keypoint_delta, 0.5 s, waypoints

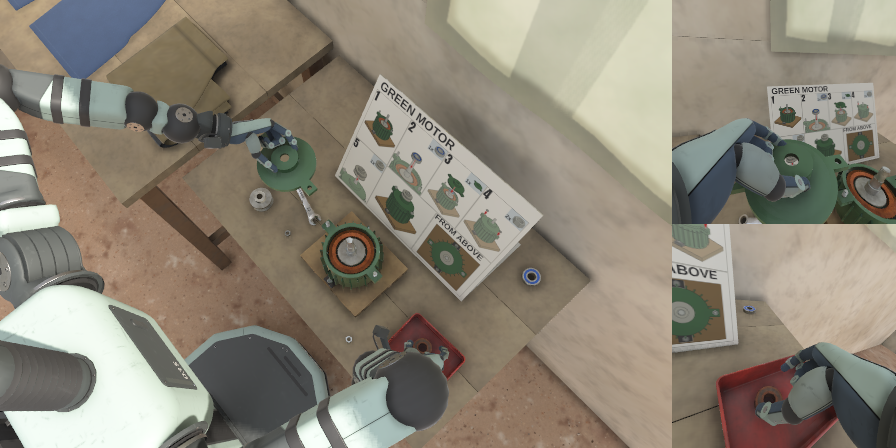R 100 1084 119, 9 86 51, 98 0 -17, 34, tips 13 7 104, 12 71 105, 5 36 62, -8 34 55. L -174 888 465, 58 64 -51, -65 -1 -76, 30, tips 12 -10 104, 12 -68 105, 5 -38 53, -9 -36 47. Base. Camera 1136, -7 94 34, 100 8 0

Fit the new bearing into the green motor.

R575455522490486520500486524t500499500i500501500m500500499r500500500 L500499500509500511489500489t505458485i509547478m500500500r500500500 B500500500
